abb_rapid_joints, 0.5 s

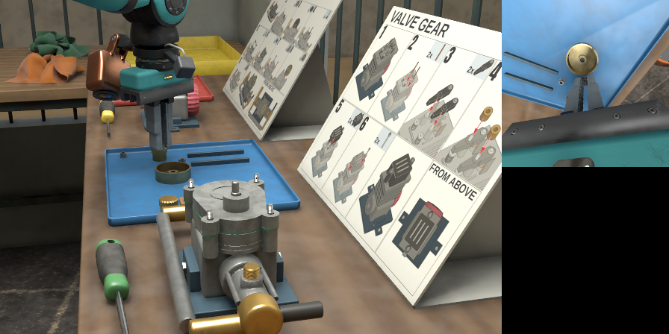R joints -44 -4 113 0 71 -84, 446 377 60, 0 0 -100, -79 -62 0, 9. Camera 395 -604 373, 18 92 -35, 98 -20 0
MoveAbsJ [-44.3,-4.3,112.7,0.1,71.3,-83.7], vmax, fine, tool0;
g_MoveTo 9.1;

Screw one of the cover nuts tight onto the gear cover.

MoveAbsJ [-32.1,-12.3,115.6,-0.1,76.8,-109.2], vmax, fine, tool0;
g_MoveTo 0.3;
